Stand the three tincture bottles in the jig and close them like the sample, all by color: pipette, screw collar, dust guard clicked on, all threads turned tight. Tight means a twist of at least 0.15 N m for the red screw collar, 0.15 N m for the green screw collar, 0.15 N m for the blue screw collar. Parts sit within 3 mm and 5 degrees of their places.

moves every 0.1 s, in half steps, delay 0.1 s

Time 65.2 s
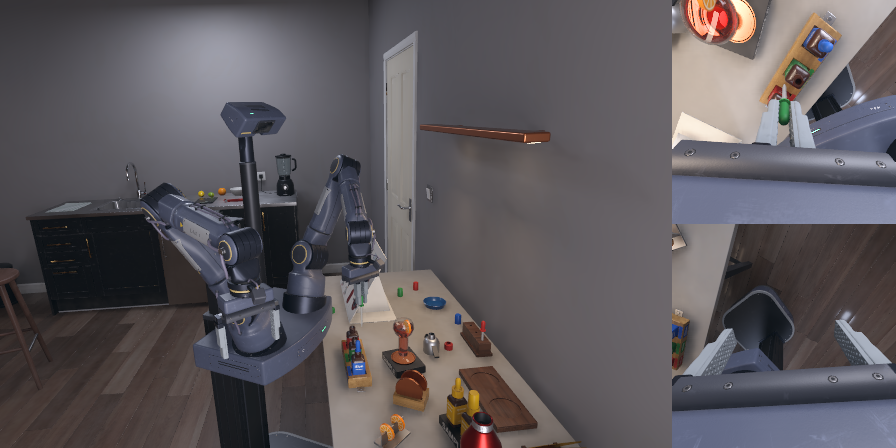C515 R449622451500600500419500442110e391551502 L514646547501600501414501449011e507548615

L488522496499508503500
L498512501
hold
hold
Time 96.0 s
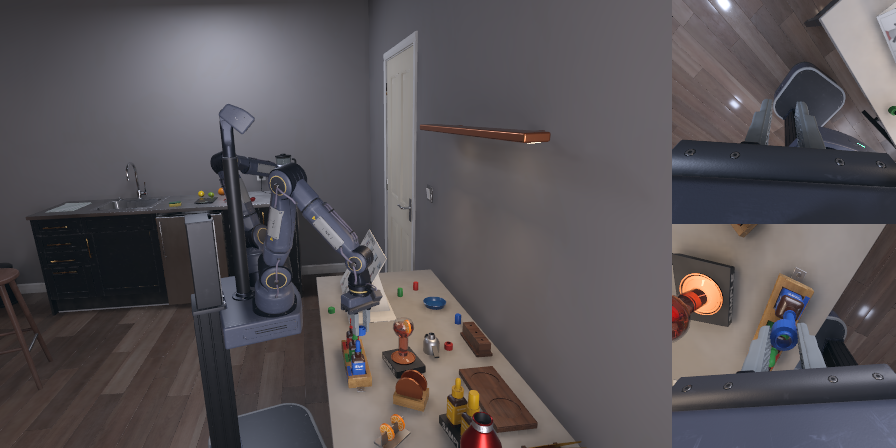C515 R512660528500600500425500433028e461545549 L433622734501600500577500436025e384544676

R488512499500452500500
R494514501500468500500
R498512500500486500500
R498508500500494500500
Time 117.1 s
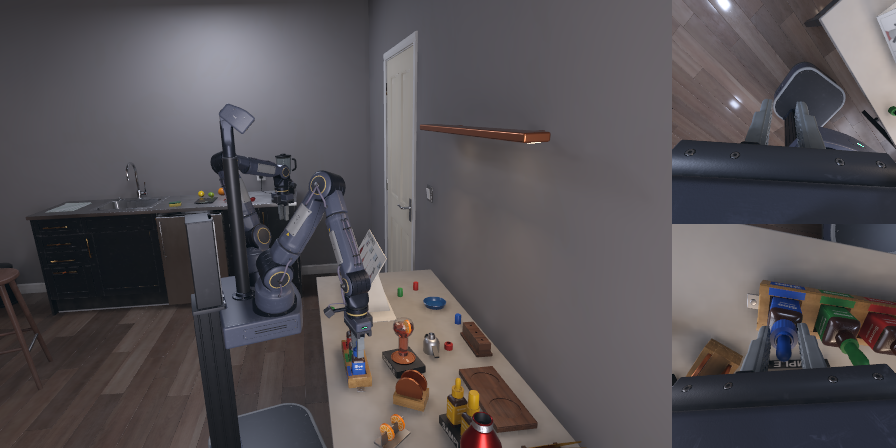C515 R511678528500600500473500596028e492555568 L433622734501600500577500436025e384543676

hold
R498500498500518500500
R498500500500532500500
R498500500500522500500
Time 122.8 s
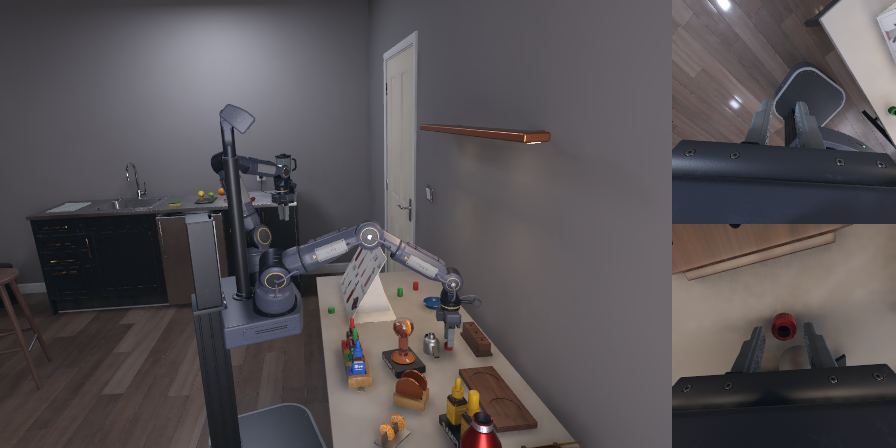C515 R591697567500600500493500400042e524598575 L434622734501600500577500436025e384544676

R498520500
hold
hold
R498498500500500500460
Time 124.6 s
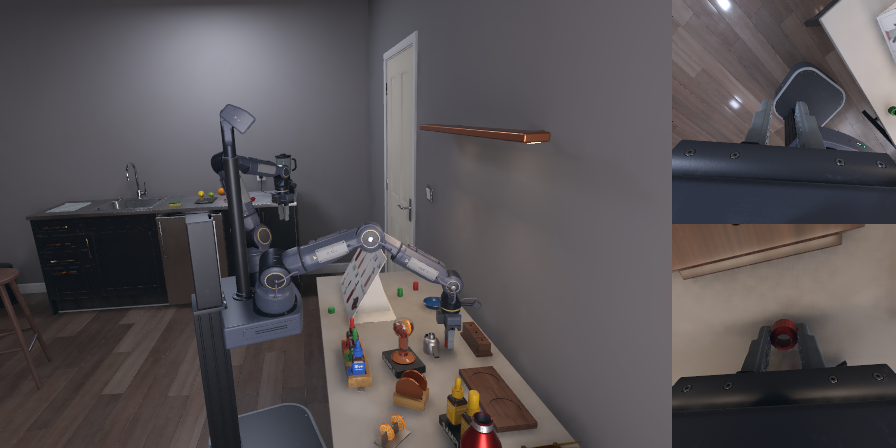C515 R591694567500600500502500400028e523594574 L434622734501600500577500436025e384544676

R478398499500430500500
R460402497500428502500
R433418498500426502500
R411444495500428500500
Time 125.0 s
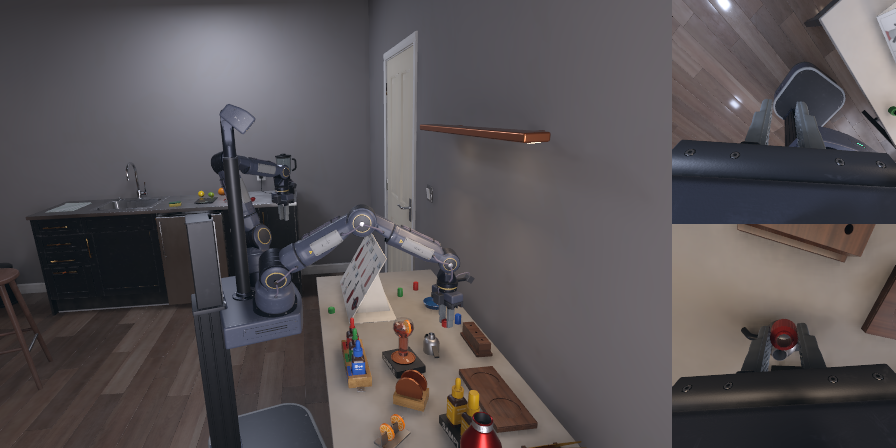C515 R585672566500600500552500415028e513576570 L433622734501600500577500436025e384544676

R398462497500426500500
R393476495500426502500
R391482495500426502500
R391482495500428500500
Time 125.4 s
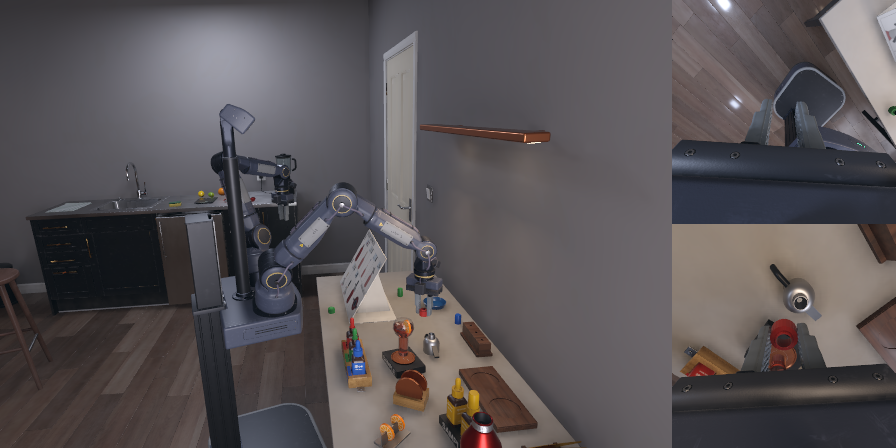C515 R566666566500600500587500450028e501563564 L433622734501600500577500436025e384544676

R389482494500428500500
R391482495500428502500
R388482496500426502500
R388482496500426502500
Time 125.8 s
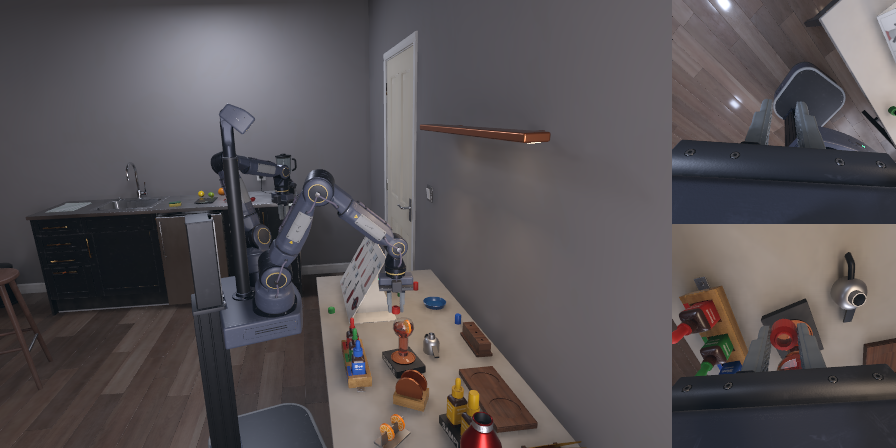C515 R539661565501600500599499511028e478550554 L433622734500600500577500436025e384544676

R389484494500426500500
R393486495500428500500
R407498496500436502500
R429512497500450502500
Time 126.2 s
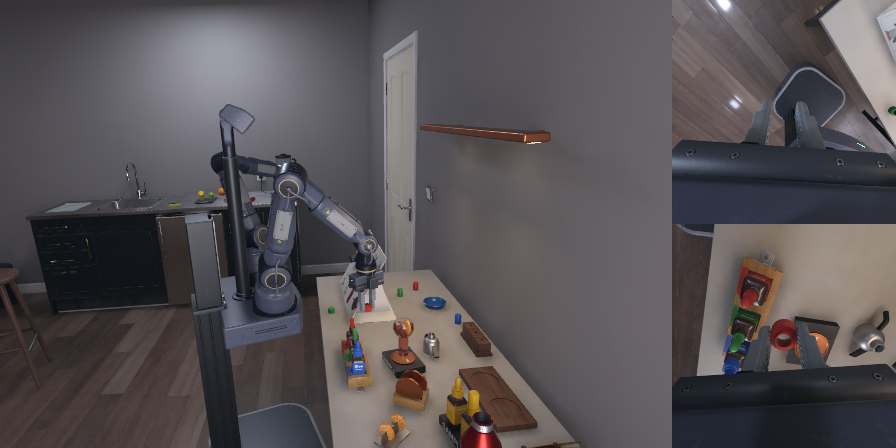C515 R518658564501600500582499557028e463546549 L433622734501600500577500436025e384544676

R458520497500468502500
R484520499500484500500
R496512499
hold
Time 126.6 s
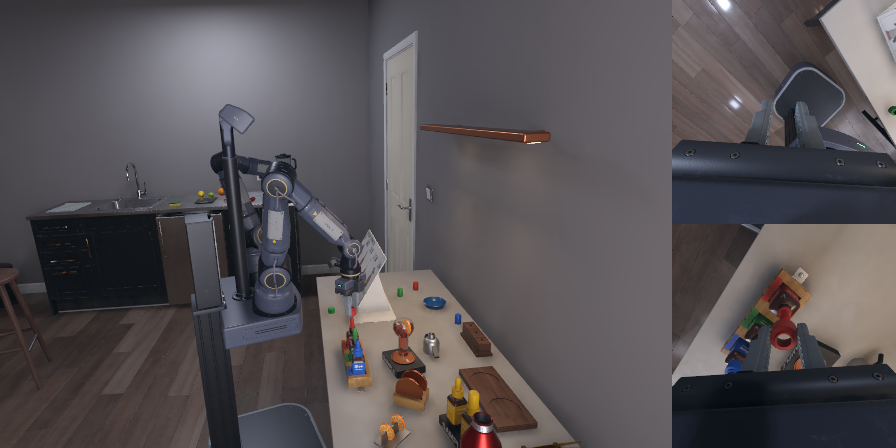C515 R508662564500600500564500577028e458545548 L433622734501600500577500436025e384544676

R498500500
hold
R500502500
R500512502
R500524502500500502500
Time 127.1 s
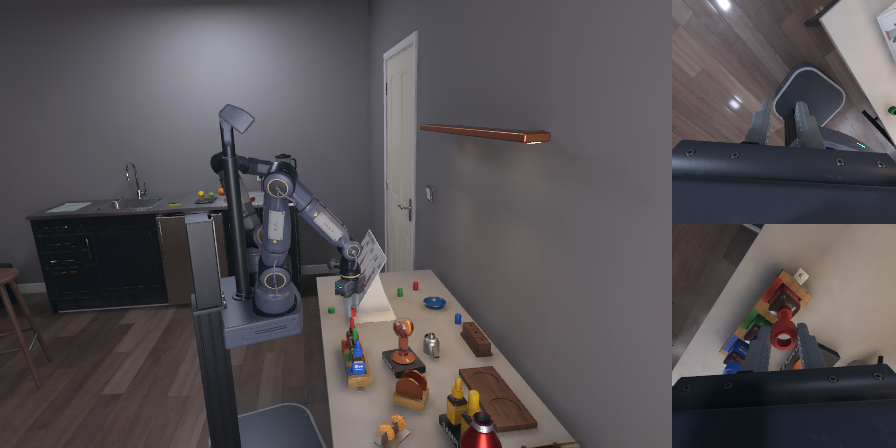C515 R508663564501600500564500577028e458545548 L433622734501600500577500436025e384544676

R500536502
R498542500
R498540500
R500532500
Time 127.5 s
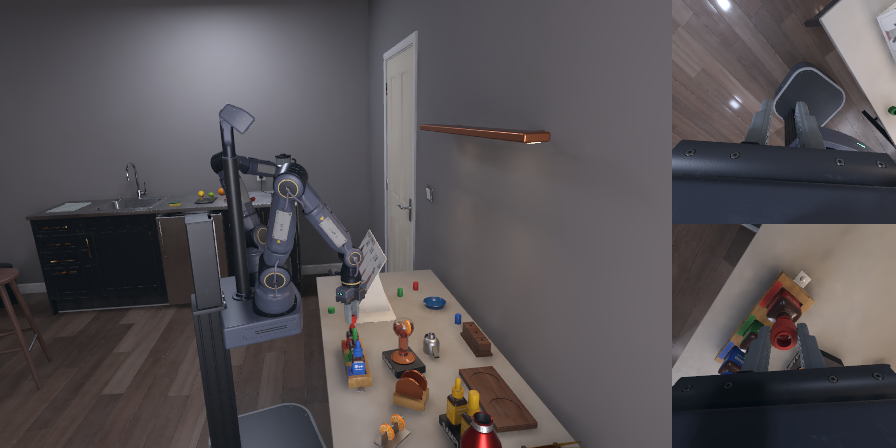C515 R508670564499600500564501577028e467547550 L433622734501600500577500436025e384544676

R498524500
R498518500
hold
hold
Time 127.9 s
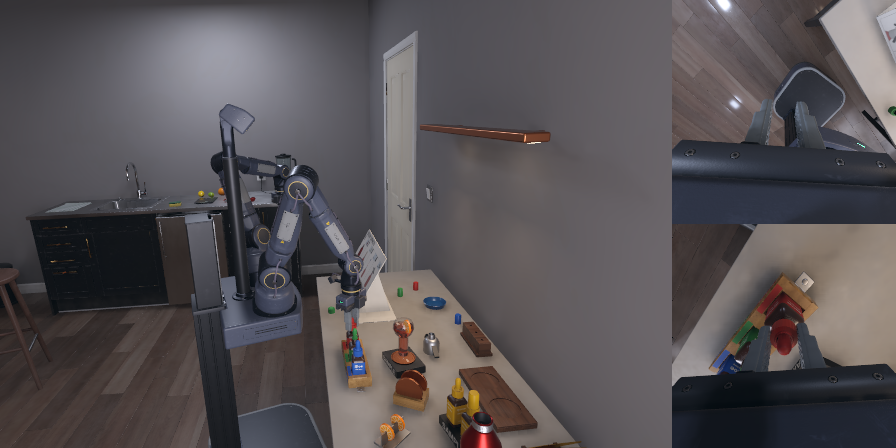C515 R508676564500600500564500577028e473548551 L433622734501600500577500436025e384544676

hold
R500504500500544500500
R500504500500586500500
R500504500500602500500e508496520
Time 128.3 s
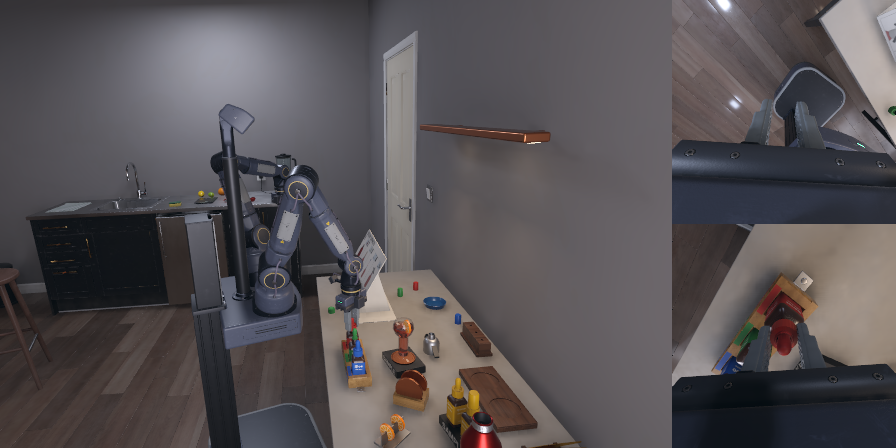C515 R508676564500600500573500568028e473548551 L433622734501600500577500436025e384544676

R500504500500604500500
R500504500500604500500
R500504500500604500500
R500504500500604500500
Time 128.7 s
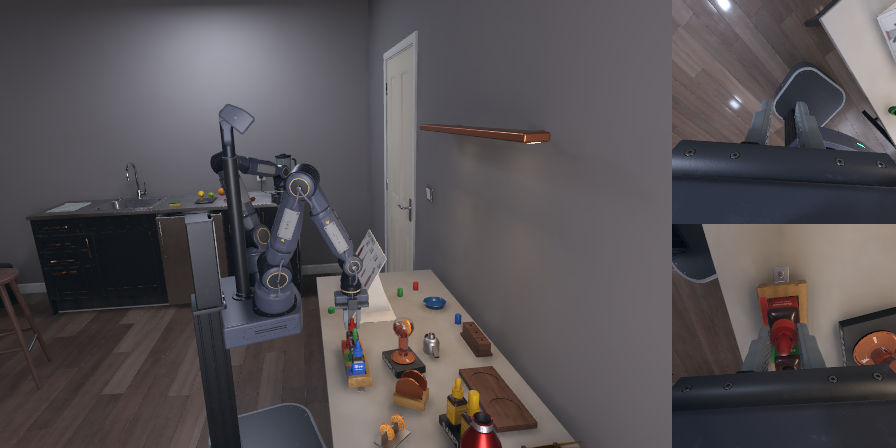C515 R508676564500600500599500488028e474547556 L433622734501600500577500436025e384544676

R498504500500602500500
R498504500500606500500
R498504500500604500500
R498504500500604500500e511498535
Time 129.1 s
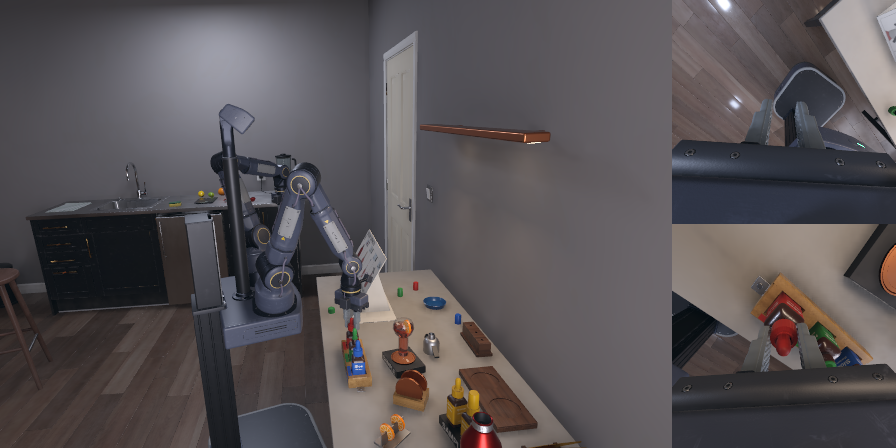C515 R508676564500600500562500422028e474547560 L433622734501600500577500436025e384544676

R498504500500604500500
R498504500500602500500
R498504500500604500500
R498504500500606500500
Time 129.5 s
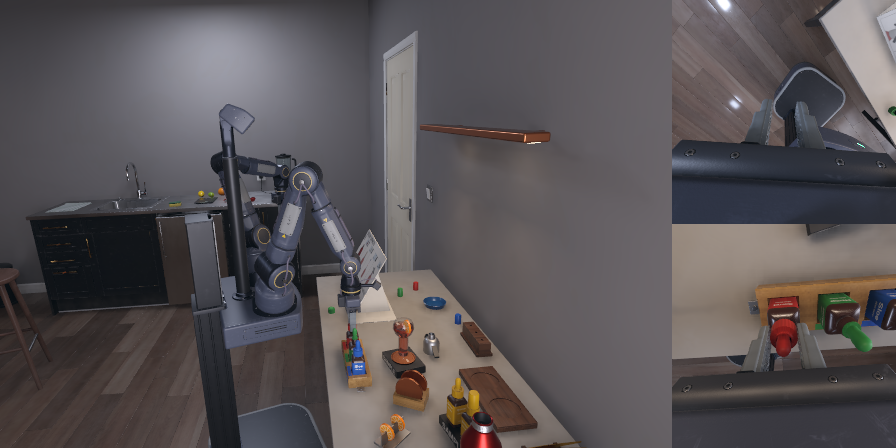C515 R508676564500600500500500400028e475546565 L433622734501600500577500436025e384544676

R498504500500604500500
R498504500500604502500
R498504500500606500500
R498504502500602500500
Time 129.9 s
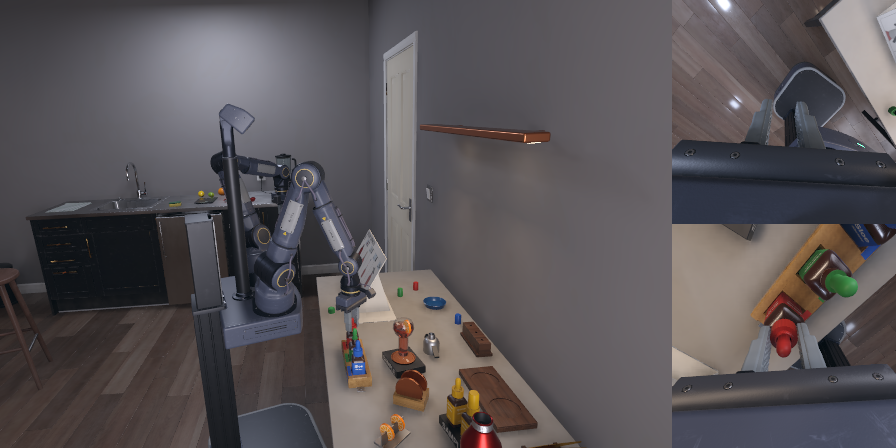C515 R508676564500600500422500437028e477546575 L433622734501600500577500436025e384544676

R498504500500602502500
R498504500500604500500
R498504500500604500500
R500502500500602502500
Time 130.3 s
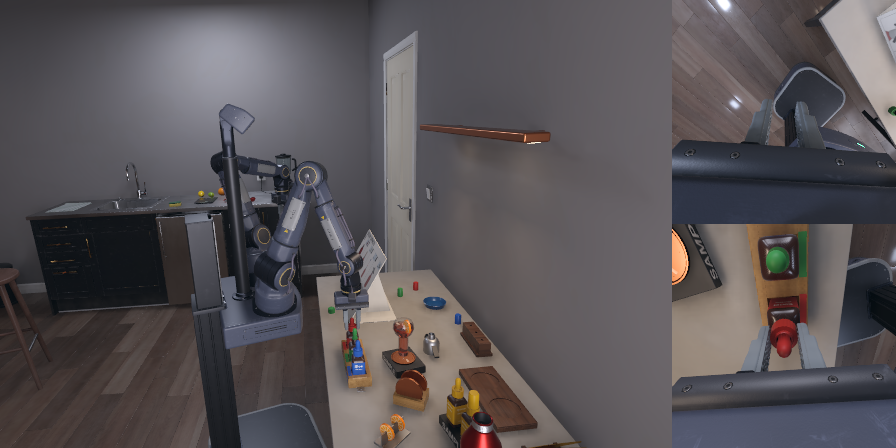C515 R508676564500600500400500510028e479548585 L433622734501600500577500436025e384544676

R500502502500602500500
R498502502500588500500
R500502500500570500500
R500502500500540500500
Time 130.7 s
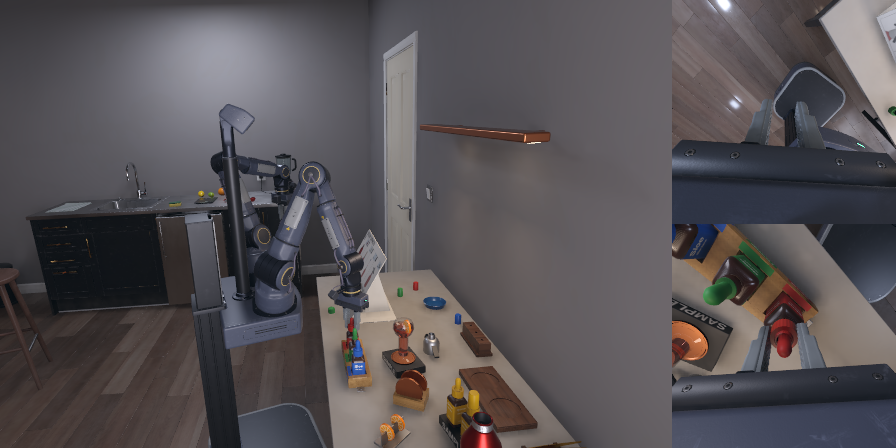C515 R508676564500600500430500572028e482551595 L433622734501600500577500436025e384544676

R500502500500514500500
hold
hold
R500502502500500500511
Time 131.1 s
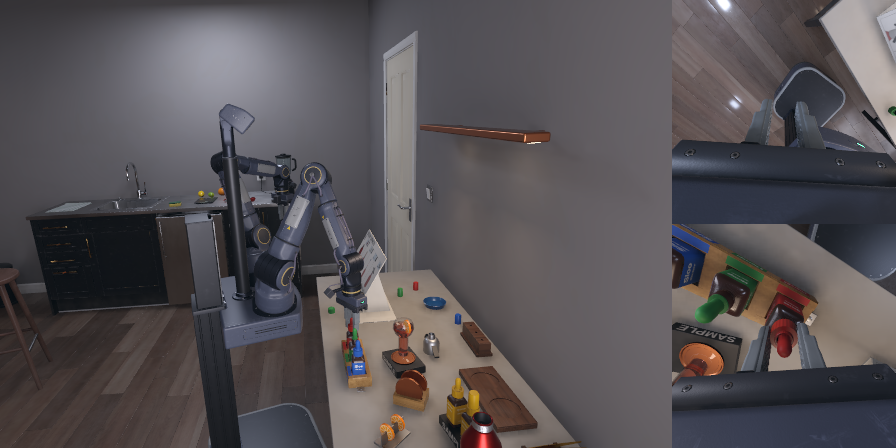C515 R508676564500600500439500579028e482551596 L433622734501600500577499436025e384544676

hold
hold
hold
hold
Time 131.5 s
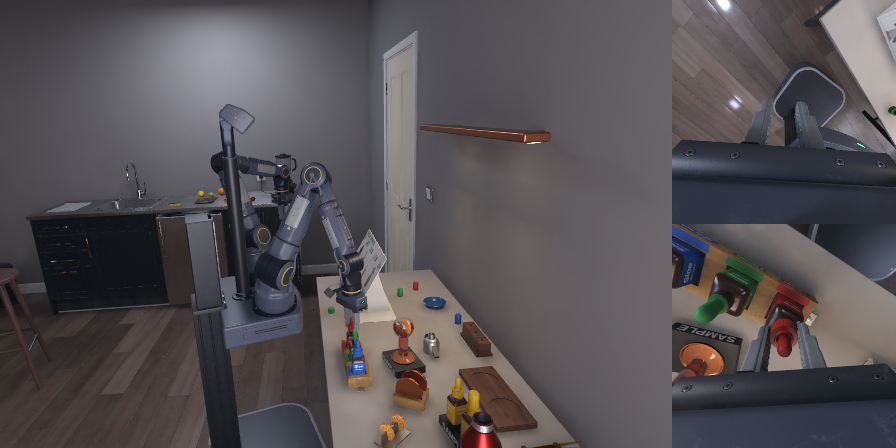C515 R508677564500600500439500579039e482552596 L433622734501600500577500436025e384544676

R498500500
R498500500500476500500
R498500500502436500500
R498498498502408500500
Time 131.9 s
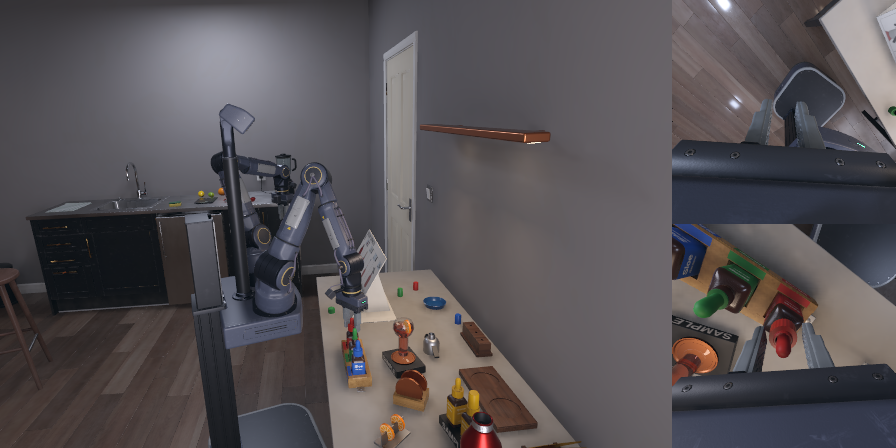C515 R508677564499600500423500563039e482550592 L433622734501600500577499436025e384544676

R498498498500400498500
R500498500500402498500
R498498500500400500500
R498500498500398500500
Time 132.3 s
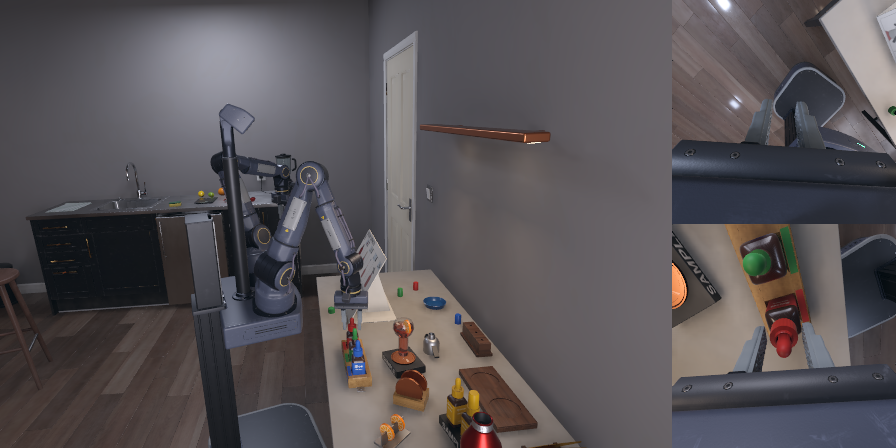C515 R508677564500600500400500492039e479547581 L433622734501600500577499436025e384544676

R498500500500400500500
R498498500500402500500
R498498500500402500500
R498500498500402500500
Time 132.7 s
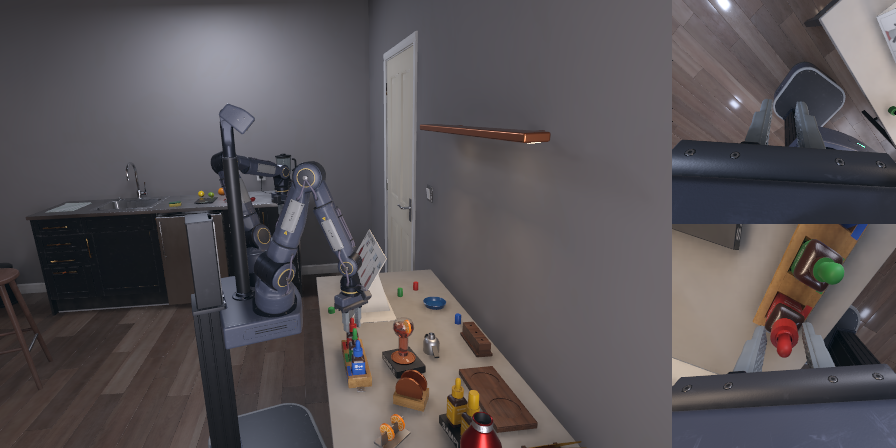C515 R508677564500600500434500425039e477546572 L433622734501600500577500436025e384544676

R500500498500400500500
R500500500500400500500
R498498500500400500500
R498498500500402500500
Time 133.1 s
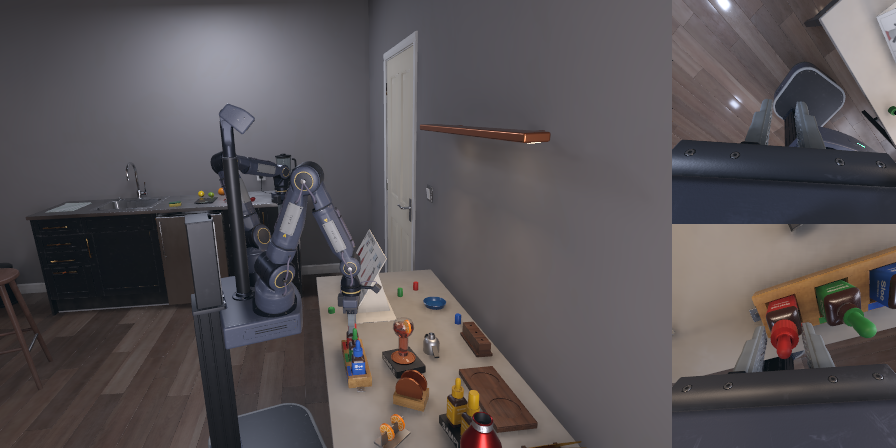C515 R508677564500600500505500400039e476546564 L433622734501600500577500436025e384544676

R498500500500400500500
R498500500500400500500
R498498500500400500500
R498498500500400500500
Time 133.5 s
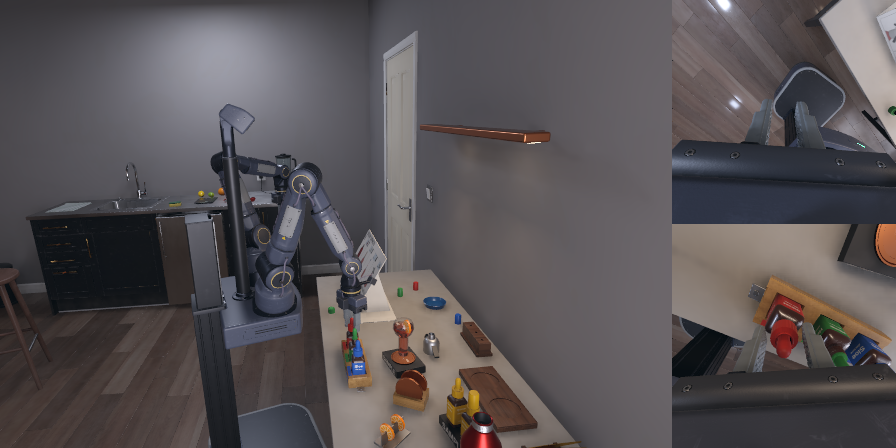C515 R508677564500600500566500425039e475547560 L433622734501600500577500436025e384544676

R500500500500400500500
R500500500500410500500
R498498500500422500500
R498498500500446500500
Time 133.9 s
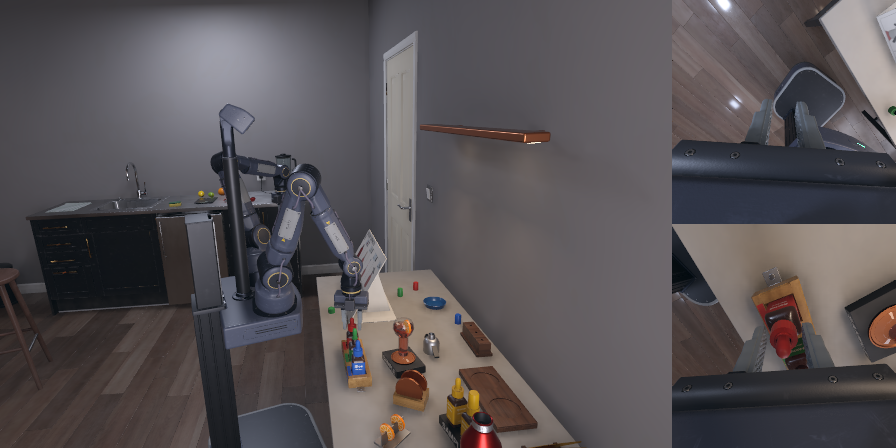C515 R508677564500600500599500487039e474548555 L433622734501600500577500436025e384544676

R498500500500478500500
hold
hold
R498498500500500500461
hold
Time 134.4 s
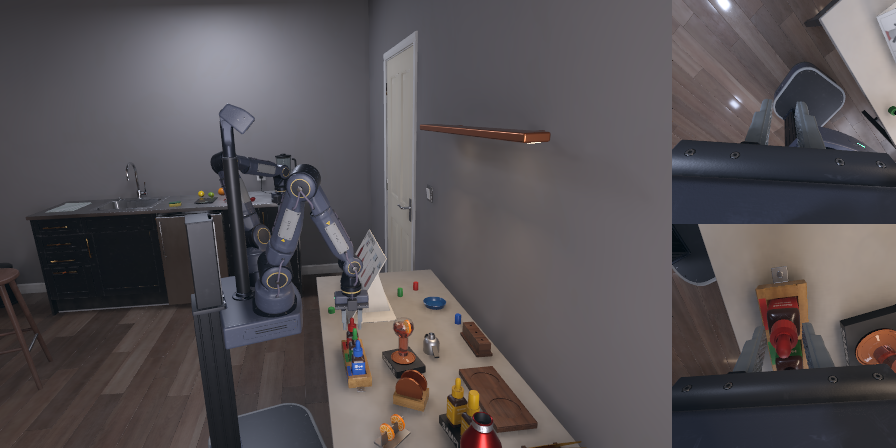C515 R508677564500600500600500504039e474548554 L433622734501600500577500436025e384544676

hold
hold
hold
hold
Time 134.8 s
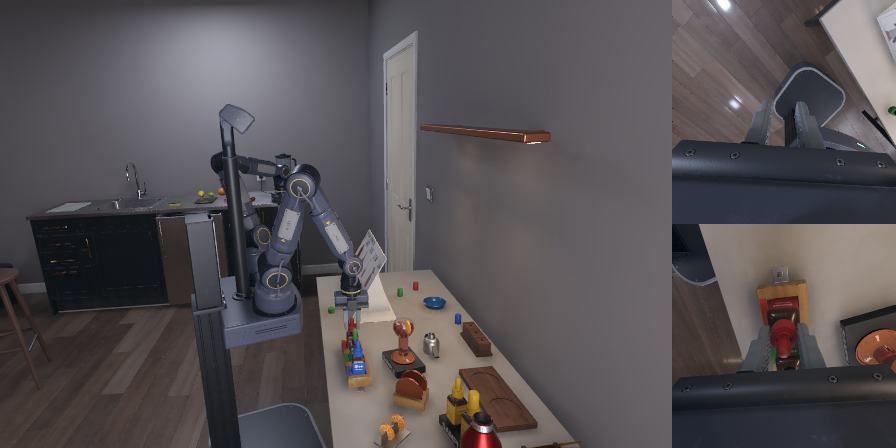C515 R508676564500600500600500505028e474548554 L433622734501600500577500436025e384544676

R500500500500524500500
R500500500500564500500e504498517
R500500500500592500500
R498500500500600500500
